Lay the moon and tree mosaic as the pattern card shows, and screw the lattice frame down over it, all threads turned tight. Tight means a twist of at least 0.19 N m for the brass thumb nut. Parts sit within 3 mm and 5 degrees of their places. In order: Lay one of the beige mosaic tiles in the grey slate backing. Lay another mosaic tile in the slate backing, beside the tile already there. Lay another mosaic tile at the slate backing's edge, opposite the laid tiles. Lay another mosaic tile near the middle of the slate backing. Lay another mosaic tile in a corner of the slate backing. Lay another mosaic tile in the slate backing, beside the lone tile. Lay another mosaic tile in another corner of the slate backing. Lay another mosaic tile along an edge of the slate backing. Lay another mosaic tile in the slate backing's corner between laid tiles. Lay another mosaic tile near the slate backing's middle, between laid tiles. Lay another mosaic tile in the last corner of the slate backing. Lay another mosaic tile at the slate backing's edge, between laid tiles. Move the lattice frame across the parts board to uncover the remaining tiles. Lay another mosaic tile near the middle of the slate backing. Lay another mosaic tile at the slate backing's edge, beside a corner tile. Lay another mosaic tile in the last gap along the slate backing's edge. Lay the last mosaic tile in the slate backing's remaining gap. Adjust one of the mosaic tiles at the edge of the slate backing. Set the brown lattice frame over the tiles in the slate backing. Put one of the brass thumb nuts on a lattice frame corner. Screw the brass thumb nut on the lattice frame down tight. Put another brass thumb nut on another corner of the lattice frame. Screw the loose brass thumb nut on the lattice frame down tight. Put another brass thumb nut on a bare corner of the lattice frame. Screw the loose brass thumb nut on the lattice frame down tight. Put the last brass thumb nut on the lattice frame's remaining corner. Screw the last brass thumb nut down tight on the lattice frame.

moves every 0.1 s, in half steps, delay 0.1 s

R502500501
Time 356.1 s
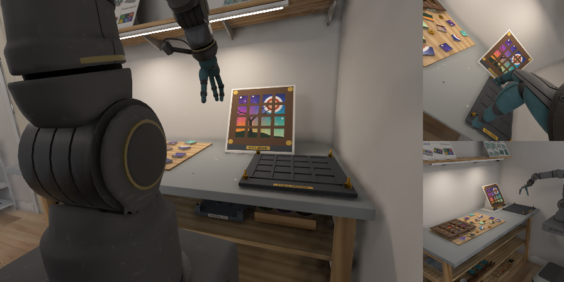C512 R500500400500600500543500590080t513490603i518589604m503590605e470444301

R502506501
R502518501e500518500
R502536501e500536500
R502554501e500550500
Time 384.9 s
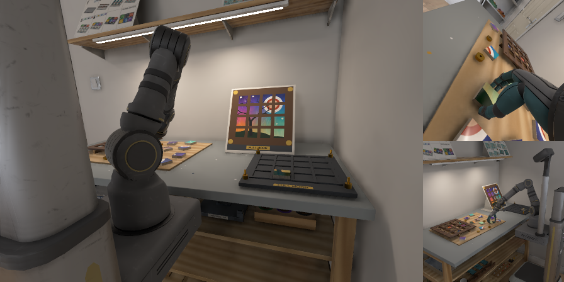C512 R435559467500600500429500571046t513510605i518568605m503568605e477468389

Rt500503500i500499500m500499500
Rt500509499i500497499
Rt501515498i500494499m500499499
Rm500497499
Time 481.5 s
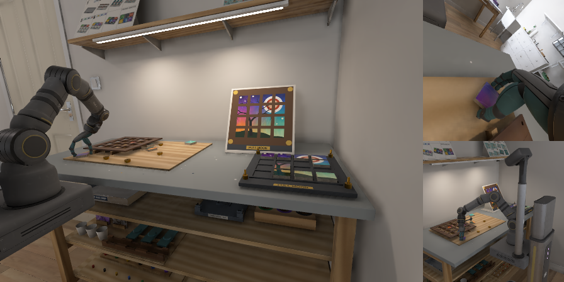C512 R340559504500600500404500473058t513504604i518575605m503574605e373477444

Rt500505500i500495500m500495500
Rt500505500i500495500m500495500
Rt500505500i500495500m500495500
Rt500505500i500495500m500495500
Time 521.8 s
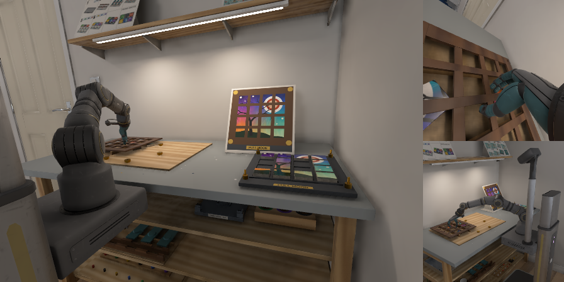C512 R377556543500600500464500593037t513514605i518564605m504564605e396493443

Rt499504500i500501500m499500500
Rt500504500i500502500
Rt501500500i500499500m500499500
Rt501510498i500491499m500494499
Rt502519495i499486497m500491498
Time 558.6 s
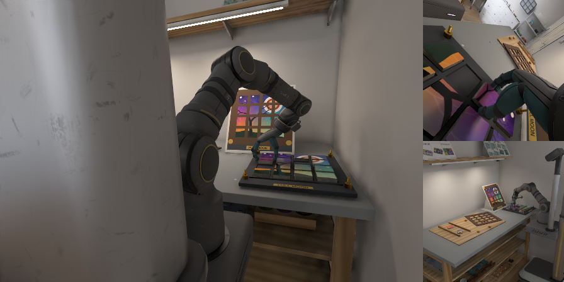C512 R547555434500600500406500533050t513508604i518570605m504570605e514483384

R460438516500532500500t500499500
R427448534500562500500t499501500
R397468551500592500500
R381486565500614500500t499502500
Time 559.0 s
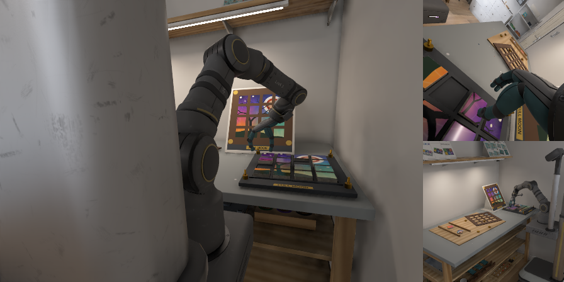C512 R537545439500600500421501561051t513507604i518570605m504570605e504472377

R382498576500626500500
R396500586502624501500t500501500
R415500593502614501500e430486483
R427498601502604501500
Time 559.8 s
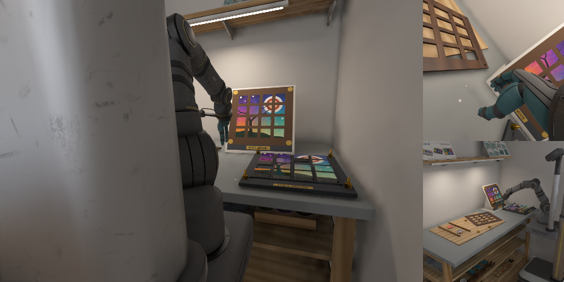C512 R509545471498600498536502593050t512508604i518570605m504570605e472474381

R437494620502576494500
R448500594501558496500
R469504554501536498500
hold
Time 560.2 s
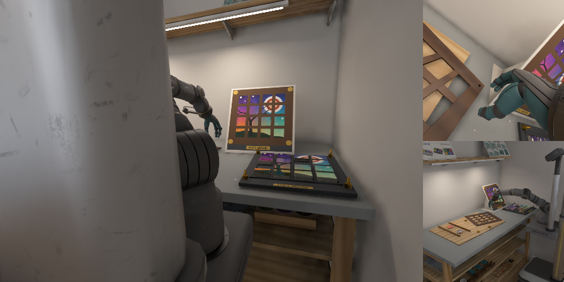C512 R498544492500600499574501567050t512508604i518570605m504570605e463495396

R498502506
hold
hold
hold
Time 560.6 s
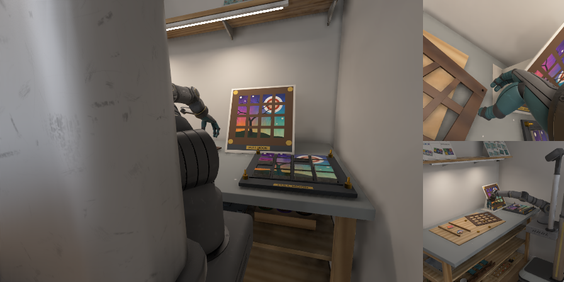C512 R498545493500600500576500566050t512508604i518570605m504570605e463497397

B500503500
B501510500
B502520500
B504529500
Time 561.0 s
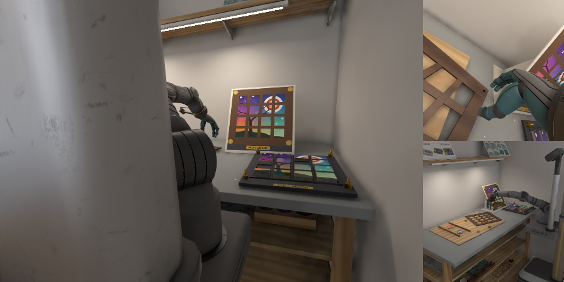C512 R495545495499600500575500566050t512508604i518570605m504570605e460497399

B505536500
B505543500
B505551500
B506557500
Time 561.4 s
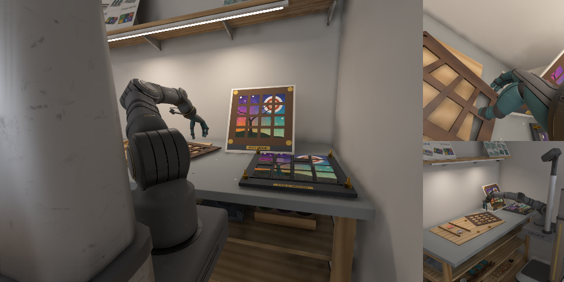C512 R476545505500600500575500566050t512508604i518570605m504570605e445497407

B507562500
B508567501
B508571501
B509573500
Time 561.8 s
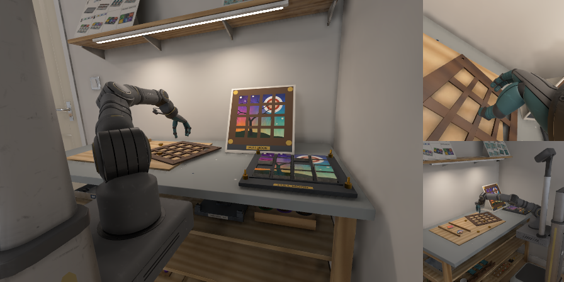C512 R455545516500600500575500566050t512508604i518570605m504570605e420497420

B509574500
B509574500
B508574500
B508572500
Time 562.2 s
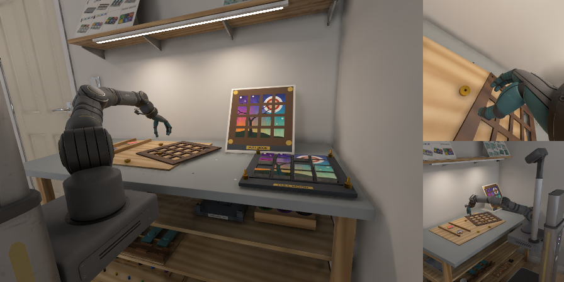C512 R428545531500600500575500566050t512508604i518570605m504570605e394497435

B508569501
B508565501
B507561500
B506555500
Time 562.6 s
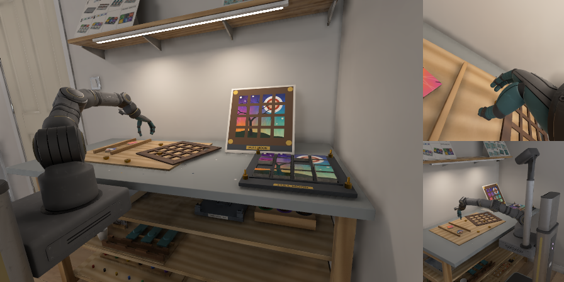C512 R403545544500600500575500566050t512508604i518570605m504570605e369497448

B505548500
B505541500
B504534500
B503526500
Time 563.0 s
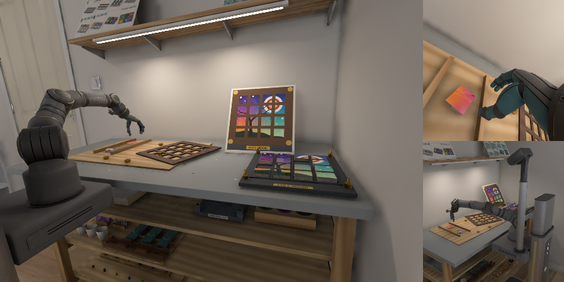C512 R388545552500600500575500566050t512508604i518570605m504570605e354496456

B502517500
hold
hold
hold
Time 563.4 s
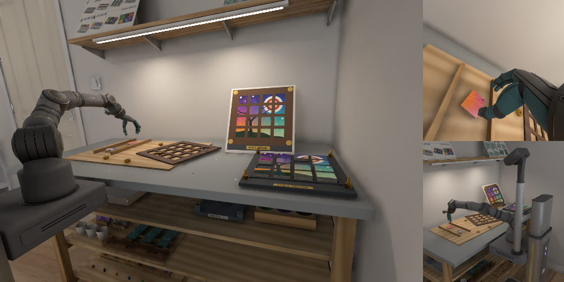C512 R384545554500600500575500566050t512508604i518570605m504570605e350496458

hold
hold
hold
hold
R496518499500498500500t500496500i500504500m500504500
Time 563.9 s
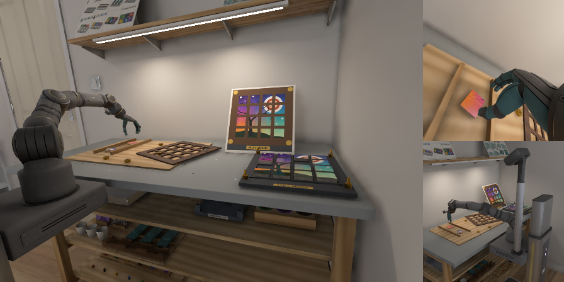C512 R384545554500600500575500566050t512508604i518571605m504571605e350497458

R492538500
R492556500
R498558499
R502552499
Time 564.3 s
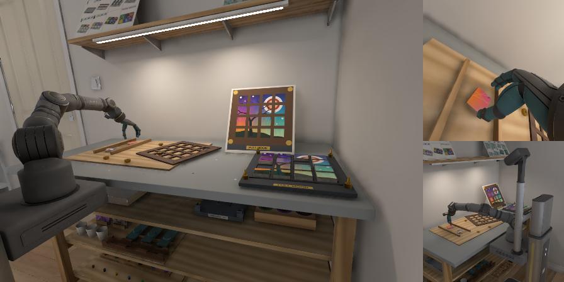C512 R383553555500600500575500567057t512504604i518574605m504574605e348499459

R502542499
R502526499
hold
hold
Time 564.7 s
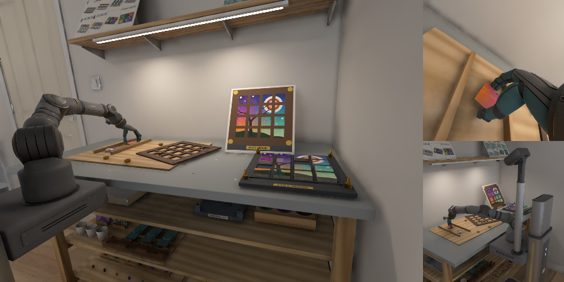C512 R383559554500600500575500567057t512504604i518574605m504574605e347501459

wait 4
R502498499
hold
hold
hold
Rt500506500i500495500m500495500
hold
Ri500495500m500495500
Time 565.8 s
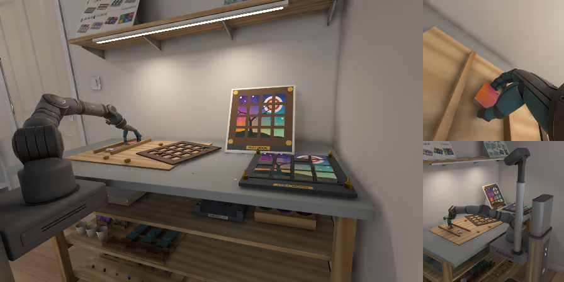C512 R383559554500600500575500567050t512508604i518571605m504571605e347501459

Rt500505500i500495500m500495500
Rt500505500i500495500m500495500
Rt501500500i500499500m500499500
Rt501505500i500498500
Rt501510499i500495499m500498499
Rt501514499i500493499m500496499
Rt500512499
R502486499t500513498i500491499m500494499
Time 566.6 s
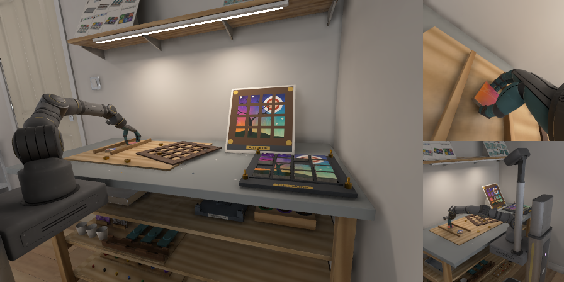C512 R383559554500600500575500567043t513511605i518567605m504568605e347501459

R502464499
R510438486501488498500
R522424463500468500500m500495499
R543432431500442500500
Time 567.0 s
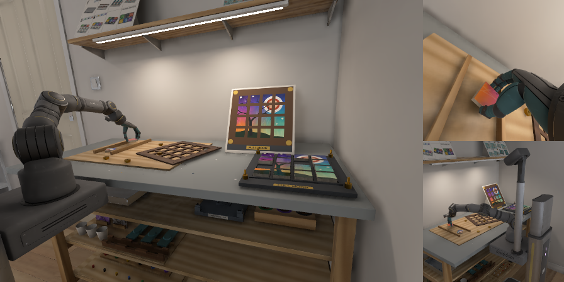C512 R385549551500600500567500574043t512511604i518567605m504567605e348494456

R560458398499418502500
R570484378499402502500
R572496372498394499500
R572494372501392498500
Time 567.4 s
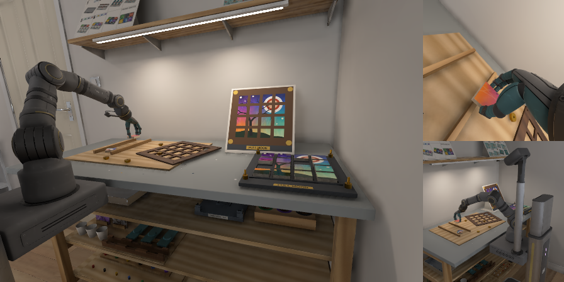C512 R397546530500600499515501599043t512511604i518567605m504567605e366470439

R572492372500390500500
R574492371502388501500e571484459
R576496371501388502500
R576498371499388502500
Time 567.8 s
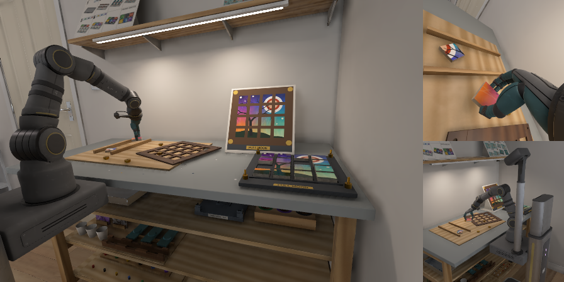C512 R407545510502600500458500591043t512511604i518567605m504567605e381465429

R578498370497388503500
R572500378497396503500
R562500399497414503500
R542500428498440501500
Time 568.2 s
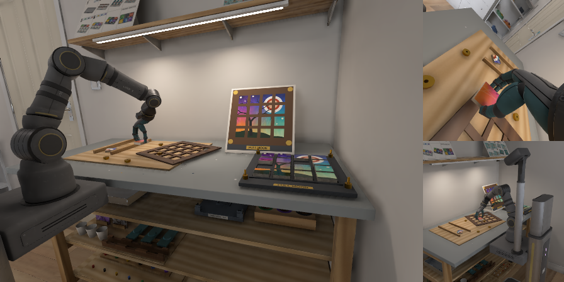C512 R420545487501600501410500544043t512511604i518567605m504567605e389468431

R525500461498468501500
hold
hold
hold
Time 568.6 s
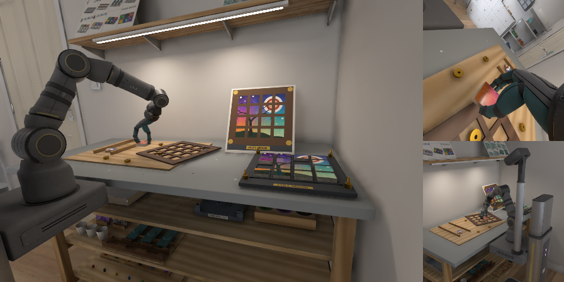C512 R422545484500600501407500536043t512511604i518567605m504567605e391469432

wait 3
R500500500
hold
hold
R500500500 B500499500
B499494500
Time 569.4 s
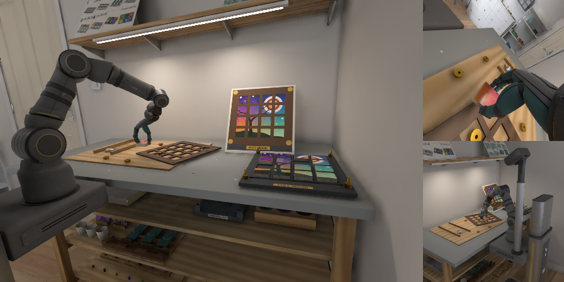C512 R422545484500600500407500536043t512511604i518567605m504567605e391469432

Rt502513498i499492499 B498486500
B497477500
B497468500
B496461500
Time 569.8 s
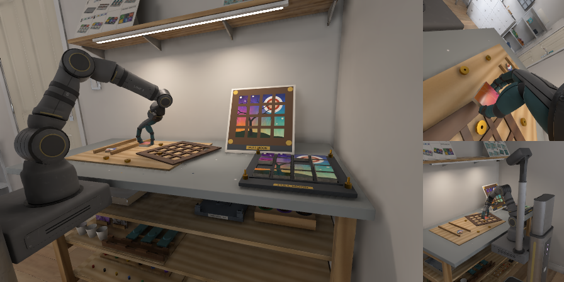C512 R429545480500600500407500536043t513511604i518567605m504567605e399469428

B495454500
B494448500
B494442500
B493437500
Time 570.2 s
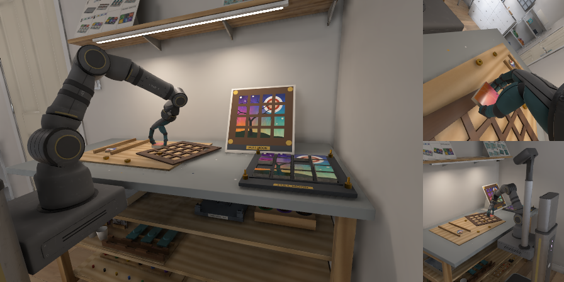C512 R448545470500600500407500536043t513511604i518567605m504567605e417469418

B493432500
B492429500
Rt500513498 B492427500
B492425500
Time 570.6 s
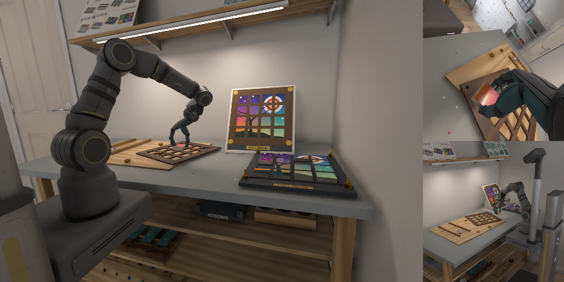C512 R474545456500600500407500536043t513511604i518567605m504567605e443469405

B492425500
B492425500
B492427500
B492429500
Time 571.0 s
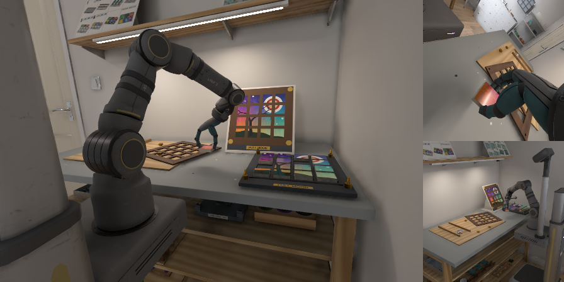C512 R505545440500600500407500536043t513511604i518567605m504567605e470469390

B492433500
B493438500
B494443500
B494448500
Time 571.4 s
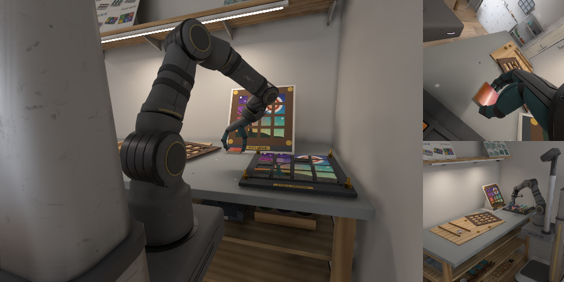C512 R527545428500600500407500536043t513511604i518567605m504567605e494469378

B495455500
B496462500
Rt499513498 B497470500
B497478500
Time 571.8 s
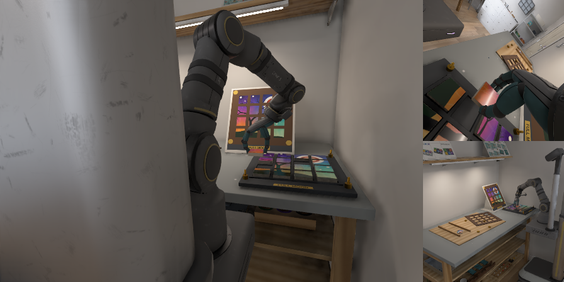C512 R539545422500600500407500536043t513511604i518567605m504567605e508469370

B498487500
hold
hold
R499502502
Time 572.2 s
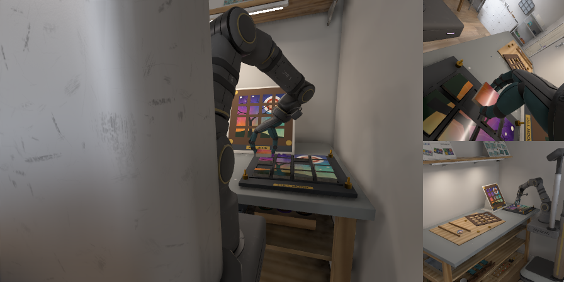C512 R542545420500600500407500536043t511511604i518567605m504567605e511469368

R501518502
R503536505500502500500
R503550505
R501552502
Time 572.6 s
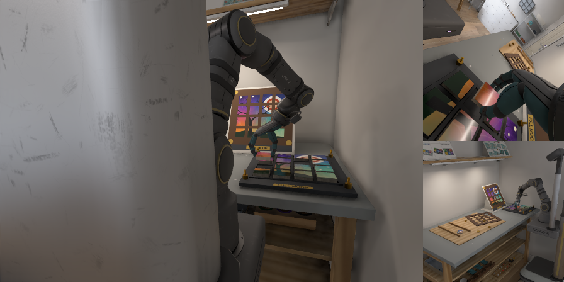C512 R542550421500600500407500536043t511511604i518567605m504567605e512470370

R502544501t502513499
R500532500
R500518500
hold
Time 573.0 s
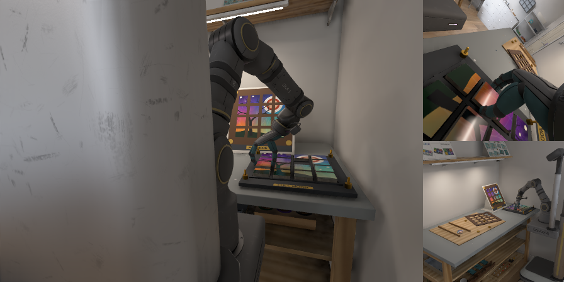C512 R542557421500600500407500537043t512511604i518567605m504567605e514472372

hold
hold
Rt500507500i500496500m500498500
Rt500501500i500500501m500500501
Rt500499500i500501500m500501500
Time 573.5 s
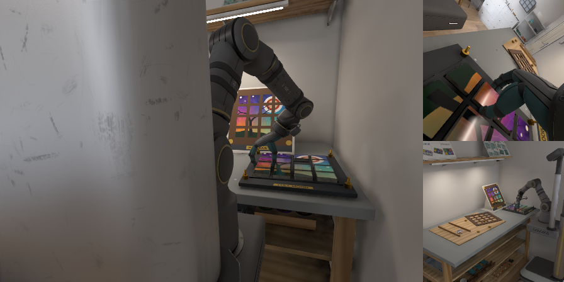C512 R542557421500600500407500537045t512510605i518567605m504567606e514472372

Rt500499500i500502500m500502500
Rt500498500i500502500m500503500
Ri500502500
Rm500502500
Rm500502500
R502498501
R502496501
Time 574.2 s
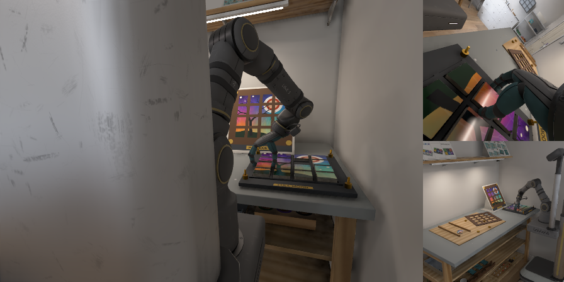C512 R542557421500600500407500537049t512508605i518570605m504570605e514472372

R502482501
R500462500
R487444509500504500500m500499500
R464438526498512499500
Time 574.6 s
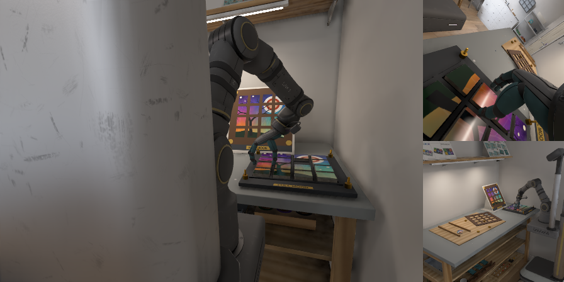C512 R542551421500600500407500537050t512508605i518570605m504571605e512470370

R431448550500520500500t501500500
R400470573500530500500
R380488586500536500500
R372498592499538502500t500501500
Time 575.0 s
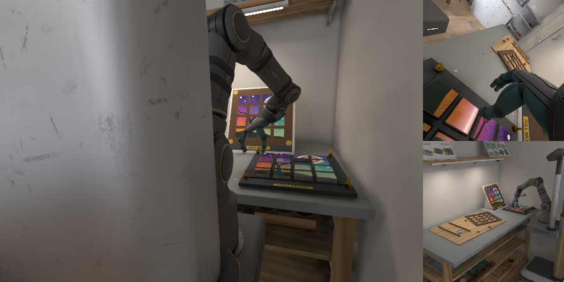C512 R527545432501600500414501551050t513508605i518570605m504570605e505466367

R369500593501538502500
R369500593502540501500
R369500595502540501500
R369498595502540501500
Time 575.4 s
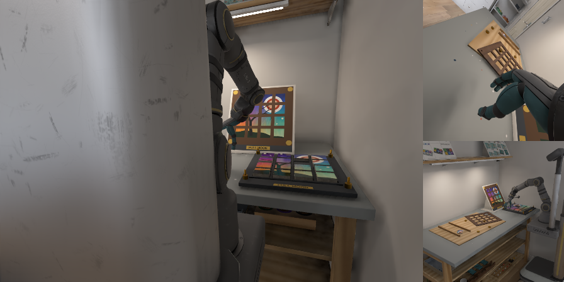C512 R507545447500600499427501568049t513508605i518570605m504570605e498465367

R369500595502540501500e452512531
R369500595502540501500e445518537
R367500595502540501500
R369500595502538501500
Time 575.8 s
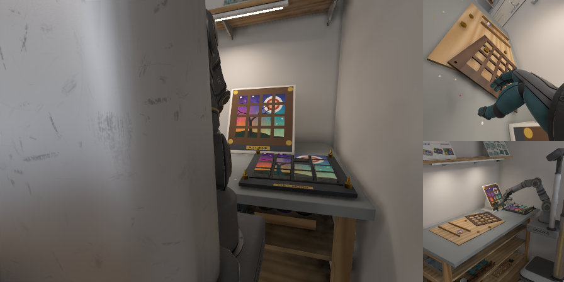C512 R484545464500600499445501583049t513508605i518570605m504570605e489469374

R369500595502538499500
R369500595502540499500
R380500586502536499500
R402500571502530501500
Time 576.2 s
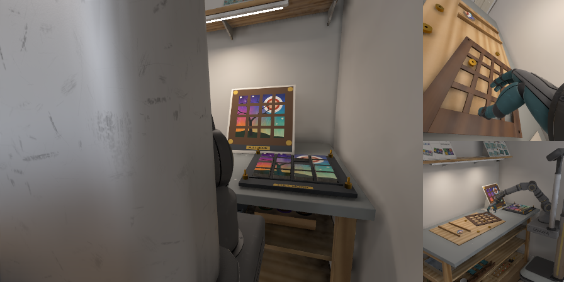C512 R458545482500600499469501595049t513508605i518570605m504570605e475479383

R436500547502520501500
R467500524
R489500510
hold
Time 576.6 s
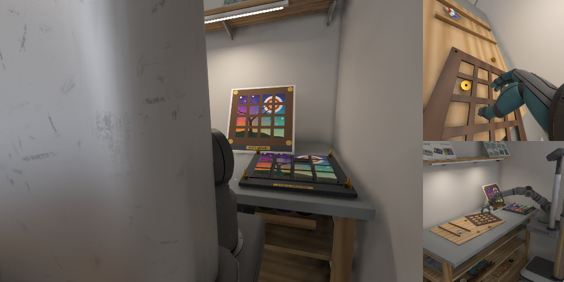C512 R449545489500600499477501597049t513508605i518570605m504570605e469486387

hold
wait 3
R504496499
hold
hold
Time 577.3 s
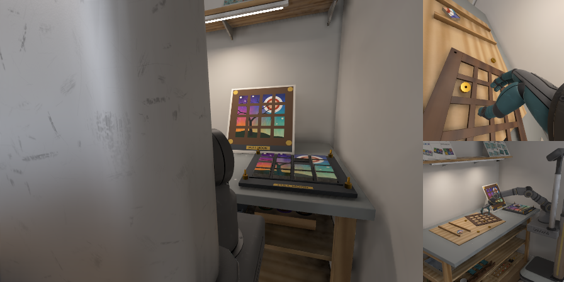C512 R450545489500600500477500597049t513508605i518570605m504570605e469486387

hold
R502500499
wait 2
B500505500
B500514500
